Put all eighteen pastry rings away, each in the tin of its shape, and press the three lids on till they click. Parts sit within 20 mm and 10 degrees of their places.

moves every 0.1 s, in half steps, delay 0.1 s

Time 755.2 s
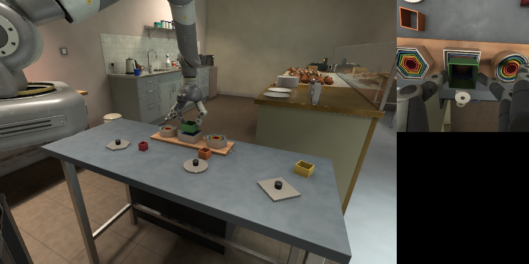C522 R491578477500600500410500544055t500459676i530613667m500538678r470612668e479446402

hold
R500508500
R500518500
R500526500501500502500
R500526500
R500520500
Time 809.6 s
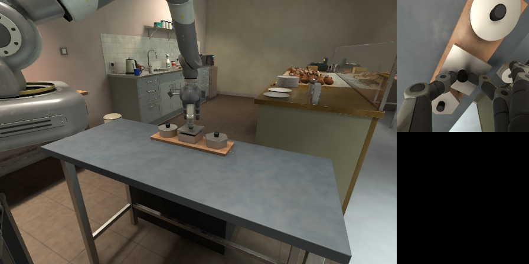C522 R491580477500600501500499600019t500477675i530599675m500519677r470594676e476444405

R500498500500500500500
R500500500
hold
R499504498
R499508498498498501500
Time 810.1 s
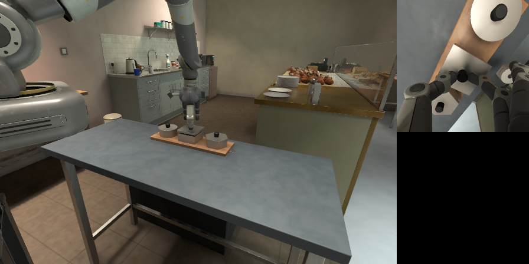C522 R491580477500600501500499600019t500477675i530599675m500519677r470594676e476444405

R498514499
R500514500500498500500
R501510498
R501504498
R500502500
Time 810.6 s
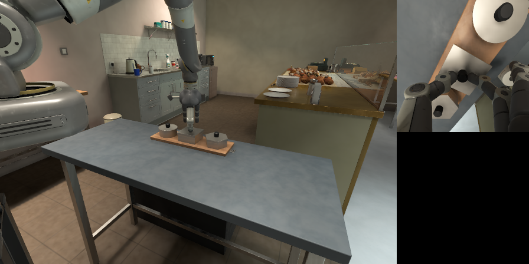C522 R491583476500600500498500600019t500477675i530599675m500519677r470594676e477447406

hold
hold
hold
R500508500
R500516500
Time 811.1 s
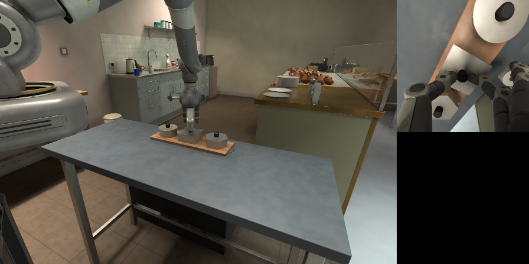C522 R491584477500600500498500600019t500477675i530599675m500519677r470594676e477447406

R500522500
R501528498
R501530498
R500532500
R500532500
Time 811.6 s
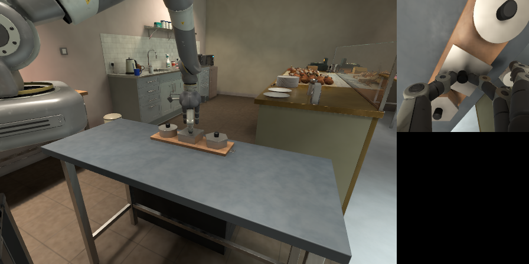C522 R491585476500600500498500600018t500477674i530599675m500518675r470594676e477448407

hold
hold
R500518500t500502500m500497500e509512496
R500508500t500500501m500499500
R501500498t500501500
R501496498t500501500
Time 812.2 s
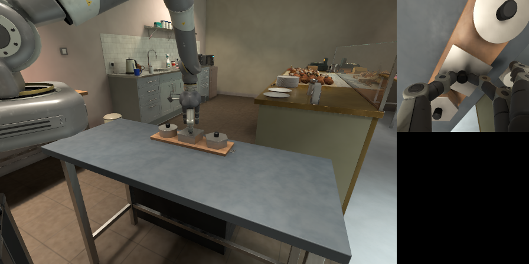C522 R491585477500600500498500600019t500476674i530599675m500519676r470594676e477448406

R500498500m500499500
Ri500502499m500499500r500502499
Ri500503498r500504498
hold
R500498500t500497499m500504499
R500486500t500485500i500510494m500516501r500511495
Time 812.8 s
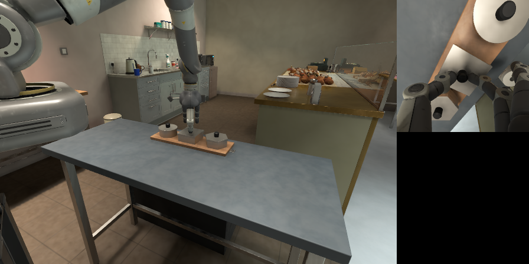C522 R491584476500600500498500600022t500475675i530601674m500520676r470597674e477448406

R498470499t500473500i500516490m500529501r500518490
R497442495t500469501i500516489m500530502r500516490
R493420488t500472501i500512491m500528501r500514490
R482414470r500511492
R468422453m500509500r500507495
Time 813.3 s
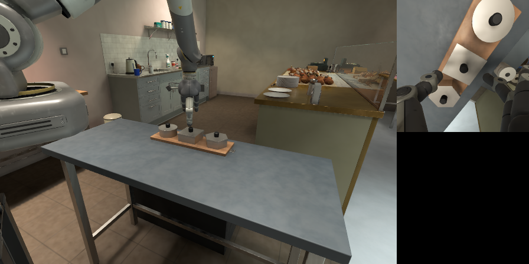C522 R489568473500600501498499600093t500441676i530618663m500558678r470619661e473435399

R463440448i500505496r500505496
R467460451498500501500i500505496r500503498
R477476464i500505496
R486486477
hold
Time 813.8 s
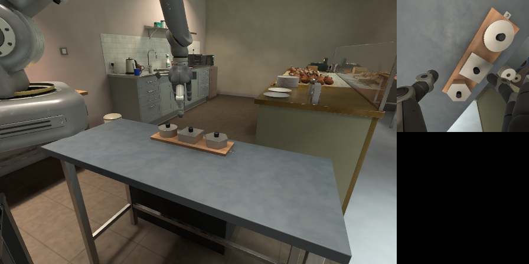C522 R482557462500600500498500600100t500437676i530624658m500560678r470625657e466423389

R499500498
hold
hold
hold
hold
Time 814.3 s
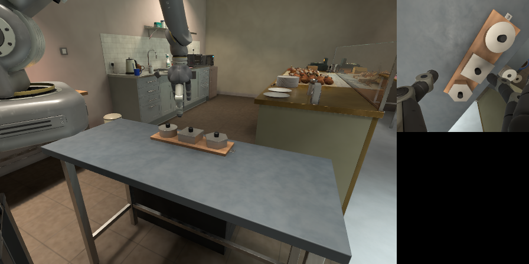C522 R482557462500600500498500600100t500437676i530625657m500560678r470625657e466423389

hold
hold
hold
hold
hold
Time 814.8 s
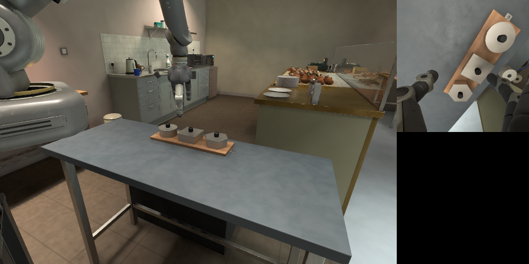C522 R482557462500600500498500600100t500437676i530625657m500560678r470625657e466423389

done
